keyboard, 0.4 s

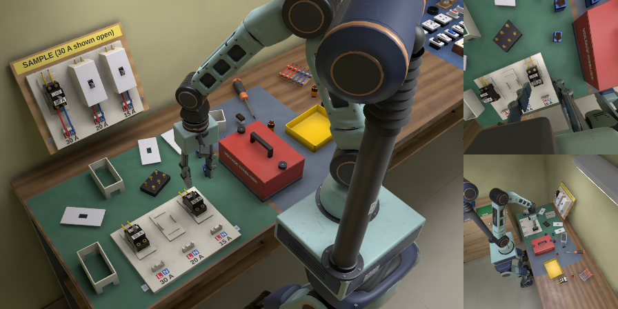R -81 986 893, 0 100 0, 85 0 53, 53. Base. Camera 1920, 0 71 70, 100 -1 0

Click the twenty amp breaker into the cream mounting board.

> d69 r36 w68 e28
